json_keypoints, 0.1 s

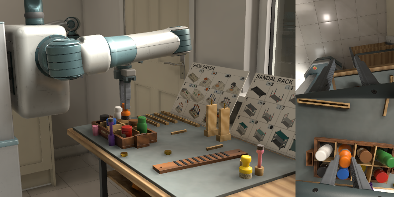R 461 137 136, 0 0 -100, -5 -100 0, 31. L 385 531 224, 0 0 -100, 100 0 0, 54. Base. Camera -323 -1366 541, 50 84 -22, 86 -52 -1
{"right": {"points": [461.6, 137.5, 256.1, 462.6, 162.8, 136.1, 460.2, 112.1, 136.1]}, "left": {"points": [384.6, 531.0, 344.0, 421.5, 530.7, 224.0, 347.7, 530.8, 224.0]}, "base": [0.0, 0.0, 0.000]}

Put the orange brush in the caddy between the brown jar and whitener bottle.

{"right": {"points": [461.2, 137.8, 247.1, 462.2, 160.6, 127.1, 460.1, 114.8, 127.2]}, "left": {"points": [384.7, 530.8, 344.0, 421.6, 530.6, 224.0, 347.8, 530.8, 224.0]}, "base": [0.0, -0.1, 0.000]}
